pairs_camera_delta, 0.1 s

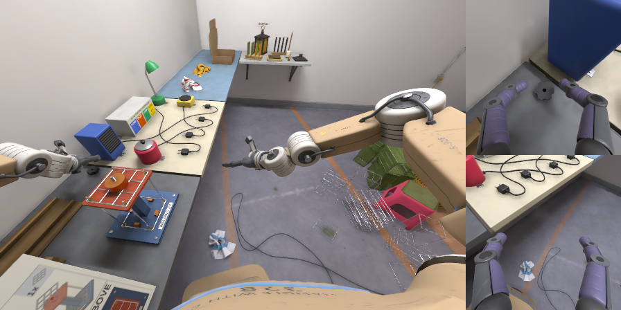R 27 10 652, -45 -4 89, 82 -41 40, 126, tips 0 -72 146, 0 71 147. L -616 37 648, -44 5 90, 80 -43 42, 54, tips 0 35 146, 0 -35 146. Base. Camera 557, 0 -69 -72

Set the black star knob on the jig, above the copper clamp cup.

R: position x=+0 y=+0 z=+0 grip=+1 thumb thumb_x=+0 thumb_y=-1 thumb_z=+0 index index_x=+0 index_y=+0 index_z=+0 | L: position x=+1 y=+9 z=+9 grip=+1 thumb thumb_x=+0 thumb_y=+0 thumb_z=+0 index index_x=+0 index_y=+0 index_z=+0 | base forward=+0 left=+0 turn_left=+0.0
